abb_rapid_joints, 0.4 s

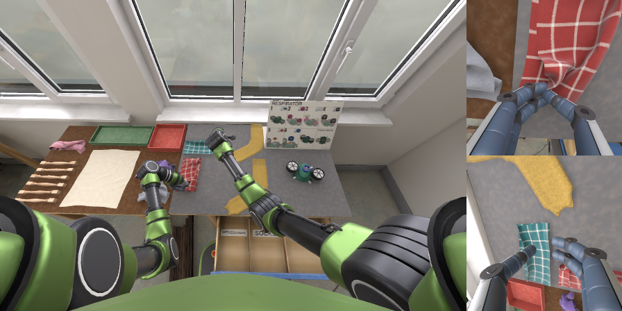R joints -33 25 74 -32 -53 -140, 658 76 893, 26 1 -97, -97 -3 -26, 24, tips 0 -21 145, 12 20 146, -12 20 146. L joints 23 1 92 44 -105 79, 445 283 787, 1 -8 -100, 8 -99 8, 0, tips 0 5 144, 12 -4 146, -12 2 145. Torso joints 659. Base. Head 0 57. Camera 103 2 1651, 54 0 -84, 0 -100 0
T_ROB_R: MoveAbsJ [-33.0,25.0,73.8,-32.1,-52.6,-140.0], vmax, fine, tool0;
T_ROB_R: g_MoveTo 24.0;
T_ROB_R: Set_thumb [0.0,-21.2,145.3];
T_ROB_R: Set_index [11.5,20.2,146.3];
T_ROB_R: Set_middle [-11.5,19.7,146.3];
T_ROB_L: MoveAbsJ [23.0,0.7,92.0,43.8,-104.6,78.7], vmax, fine, tool0;
T_ROB_L: g_MoveTo 0.0;
T_ROB_L: Set_thumb [0.0,4.7,143.7];
T_ROB_L: Set_index [11.5,-4.3,146.2];
T_ROB_L: Set_middle [-11.5,1.7,145.1];
Set_torso [658.6];
Set_base [0.0,0.0,0.0];
Set_head [0.1,57.2];

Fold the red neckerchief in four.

T_ROB_R: g_MoveTo 24.4;
T_ROB_R: Set_thumb [0.0,-21.1,145.3];
T_ROB_R: Set_index [11.5,19.9,146.2];
T_ROB_R: Set_middle [-11.5,19.8,146.1];
T_ROB_L: MoveAbsJ [23.5,0.7,91.4,44.1,-104.8,77.9], vmax, fine, tool0;
T_ROB_L: g_MoveTo 0.1;
T_ROB_L: Set_thumb [0.0,-12.3,133.5];
T_ROB_L: Set_index [11.5,11.9,138.1];
T_ROB_L: Set_middle [-11.5,14.3,138.0];
Set_base [0.0,-0.1,0.0];
